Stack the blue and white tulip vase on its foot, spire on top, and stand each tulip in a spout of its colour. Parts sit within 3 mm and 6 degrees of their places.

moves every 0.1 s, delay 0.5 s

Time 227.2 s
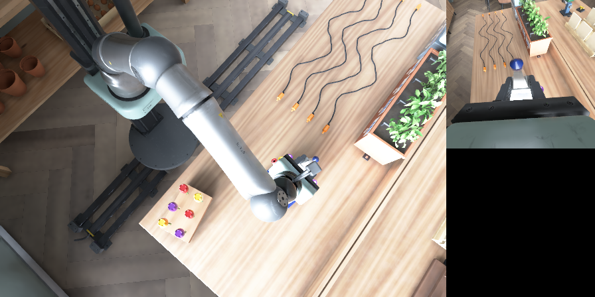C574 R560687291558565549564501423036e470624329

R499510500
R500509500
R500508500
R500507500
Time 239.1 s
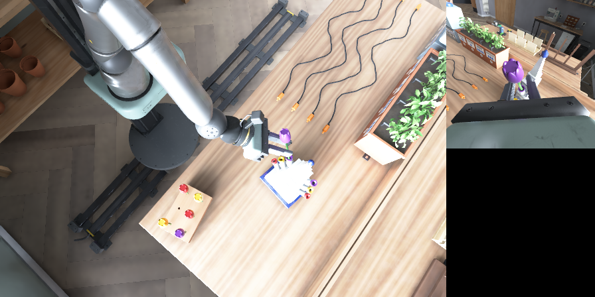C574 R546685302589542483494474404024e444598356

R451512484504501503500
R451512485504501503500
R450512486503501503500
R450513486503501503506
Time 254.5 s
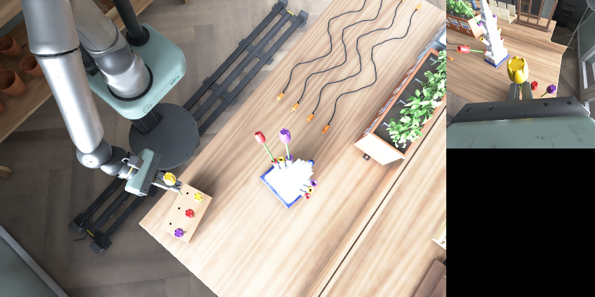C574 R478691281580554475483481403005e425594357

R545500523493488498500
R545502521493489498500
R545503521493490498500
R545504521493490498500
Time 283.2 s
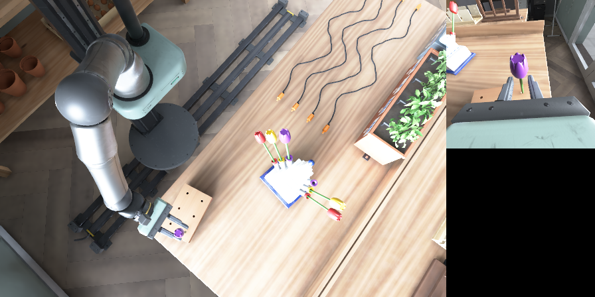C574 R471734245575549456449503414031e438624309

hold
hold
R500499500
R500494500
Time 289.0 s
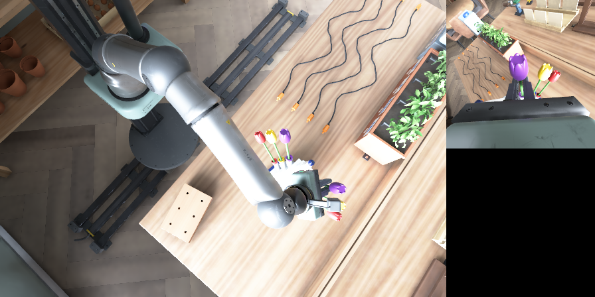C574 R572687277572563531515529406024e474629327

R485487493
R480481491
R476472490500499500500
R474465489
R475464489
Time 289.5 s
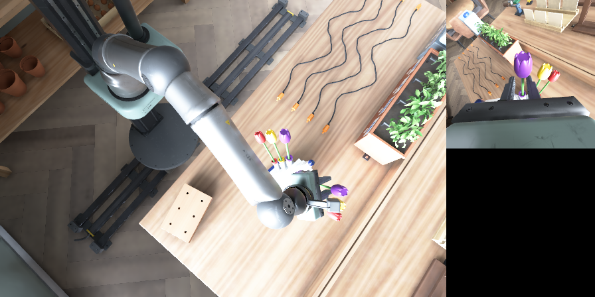C574 R571686276572563531515529406024e473627327

R478468491
R485477493
R491487496
R496494498
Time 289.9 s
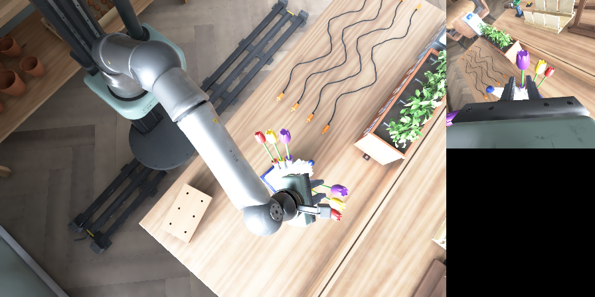C574 R561675272571563531515529406024e467622327

hold
hold
hold
hold
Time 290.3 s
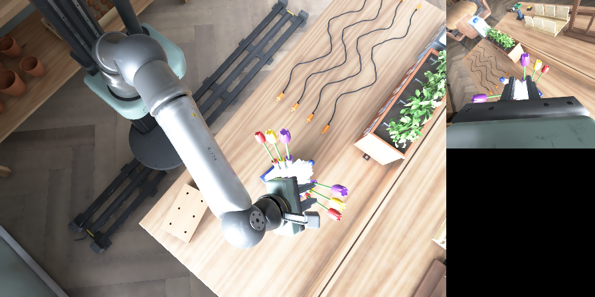C574 R553663268571563531515529406024e463620327

hold
hold
hold
hold
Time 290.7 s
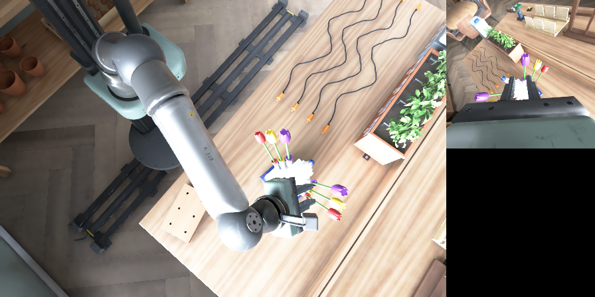C574 R552662268571563531515529406024e463620327

hold
hold
hold
hold
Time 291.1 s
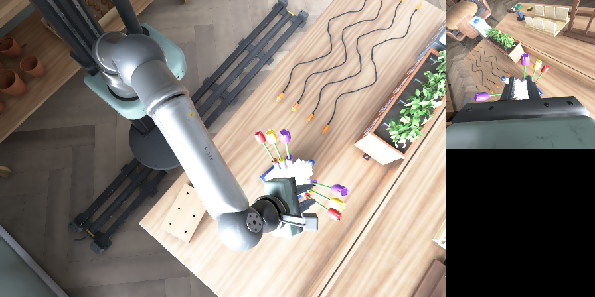C574 R552662268571563531515529406024e463620327

hold
hold
hold
hold
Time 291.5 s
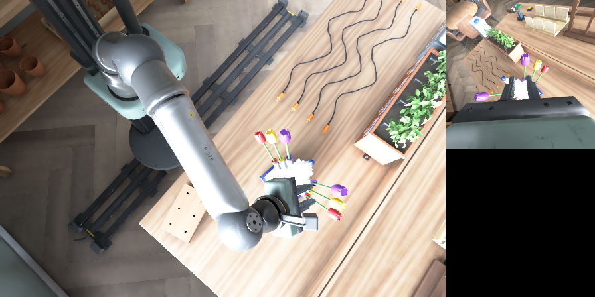C574 R552662268571563531515529406024e463620327

done
